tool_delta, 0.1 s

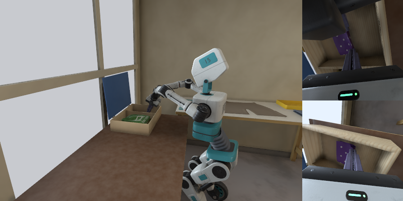R -10 570 1652, -39 92 -1, 90 38 -23, 2. L -32 569 1564, -34 92 20, 84 39 -36, 2. Base. Camera 631, 0 27 96, 100 0 0

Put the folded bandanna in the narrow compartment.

R501515507496500500499 L501515507496500500499 B500500500
